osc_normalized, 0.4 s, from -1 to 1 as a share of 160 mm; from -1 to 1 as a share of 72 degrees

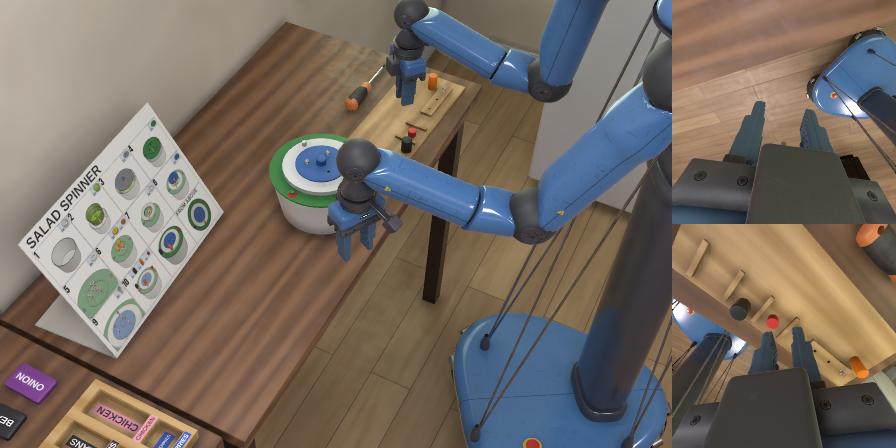R 385 -386 116, 0 1 -100, 30 -95 -1, 20. L 540 117 177, 0 0 -100, -86 -51 0, 41. Base. Camera 651 1219 1458, -5 -67 -74, -100 6 0

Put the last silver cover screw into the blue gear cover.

[-0.377, -0.388, -0.135, -0.001, -0.003, 0.531, 0.58, 0.000, 0.000, 0.000, 0.000, 0.000, 0.000, 0.13, 0.000, 0.000, 0.000]
